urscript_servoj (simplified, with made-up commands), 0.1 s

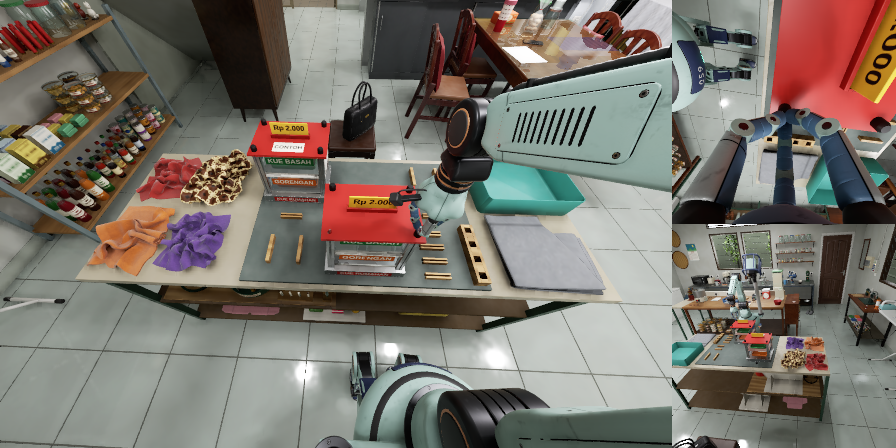R joints -5 -7 123 0 56 25, 324 30 1076, 0 1 -100, 94 -34 0, 0, tips 0 -5 147, 8 5 148, -7 5 149. Torso joints 271. Base. Camera 41 213 1507, 55 3 -84, 5 -100 0
servoj([-0.0852, -0.1230, 2.1472, 0.0001, 0.9719, 0.4358])
rq_move(255)
set_thumb([0.000, -0.005, 0.147])
set_index([0.008, 0.005, 0.148])
set_middle([-0.007, 0.005, 0.149])
set_torso([0.271])
set_base([0.000, 0.000, 0.0000])

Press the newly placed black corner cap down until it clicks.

servoj([-0.0854, -0.0977, 2.1695, -0.0014, 0.9269, 0.4373])
rq_move(224)
set_thumb([0.000, 0.015, 0.134])
set_index([-0.018, -0.010, 0.127])
set_middle([0.022, -0.012, 0.125])
